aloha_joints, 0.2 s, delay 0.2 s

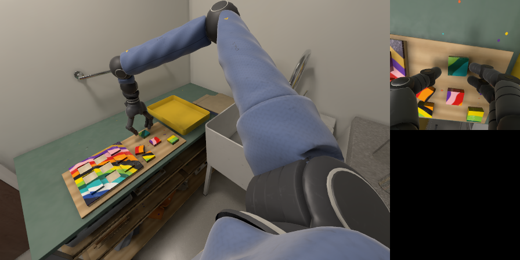R joints 115 36 -126 97 -67 17 -132, 814 -267 69, 0 1 -100, 18 -98 -1, 56, tips 0 -40 177, 15 39 178, -15 39 178. Torso joints 551. Head -42 40. Camera 120 -62 616, 57 -51 -65, -67 -74 0
[2.007, 0.627, -2.200, 1.697, -1.164, 0.298, -2.296, 0.37, 0.000, -0.040, 0.177, 0.015, 0.039, 0.178, -0.015, 0.039, 0.178, 0.551, -0.733, 0.698]

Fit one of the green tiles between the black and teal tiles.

[1.989, 0.637, -2.184, 1.690, -1.177, 0.280, -2.312, 0.37, 0.000, -0.040, 0.177, 0.015, 0.038, 0.178, -0.015, 0.038, 0.178, 0.550, -0.732, 0.699]
